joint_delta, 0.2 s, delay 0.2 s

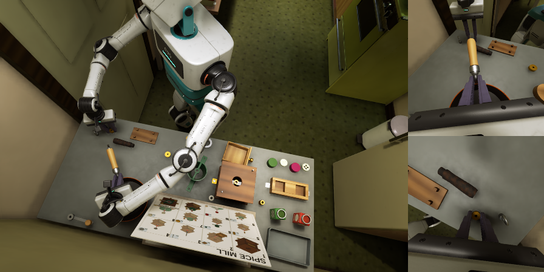R joints 64 12 -71 73 -118 95 -11, 512 -49 834, -1 0 -100, 92 -40 -1, 25. L joints 74 29 -69 32 -68 95 -102, 580 223 913, -16 -65 -74, -97 23 0, 11. Torso joints 382. Base. Camera 408 559 1866, -25 -28 -93, -82 57 5

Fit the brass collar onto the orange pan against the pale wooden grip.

R510502506510508514505476 L500501502500503502500489 B500500500
